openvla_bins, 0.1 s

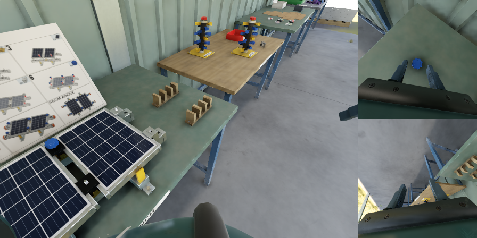R 407 -5 364, 8 29 96, -99 -8 10, 60. L -892 302 346, -55 53 64, 22 -65 73, 50. Base. Head 8 43. Camera 505, 0 -73 -68

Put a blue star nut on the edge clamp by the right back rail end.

128 128 128 128 128 128 138 126 133 133 128 128 128 115 128 128 128 128 128
